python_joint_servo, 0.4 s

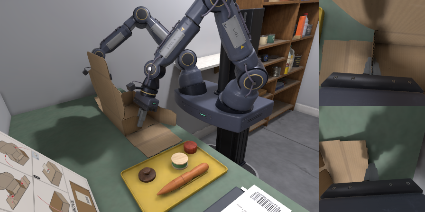R joints 27 33 8 84 -23 59 -11, 492 -400 818, 0 6 -100, 3 -100 -6, 0. L joints -42 43 -19 106 -37 24 59, 497 19 818, 40 -2 -91, 1 -100 3, 2. Torso joints 417. Base. Camera 767 625 1205, -47 -77 -43, -83 55 -6
right.servo_j([0.472, 0.580, 0.133, 1.462, -0.399, 1.028, -0.197])
right.gripper.move(0.000)
left.servo_j([-0.741, 0.750, -0.333, 1.851, -0.644, 0.417, 1.035])
left.gripper.move(0.002)
torso.move(0.417)
base.move(0.000, 0.000, 0.000)

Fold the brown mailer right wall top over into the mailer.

right.servo_j([0.522, 0.491, 0.224, 1.429, -0.215, 1.161, -0.282])
right.gripper.move(0.034)
left.servo_j([-0.750, 0.771, -0.326, 1.830, -0.641, 0.452, 1.029])
left.gripper.move(0.000)
